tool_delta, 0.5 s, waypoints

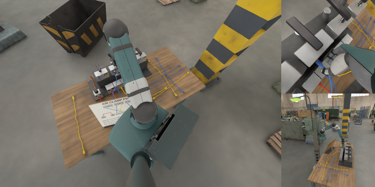R -227 793 615, -54 80 -26, 66 59 47, 26, tips 15 26 124, 21 67 125, 4 68 125. Base. Head -51 63. Camera 1811, 0 89 45, 100 0 0

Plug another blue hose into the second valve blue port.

R446506461503466469499t500499500i500501500m500500500 B500500500 E500500
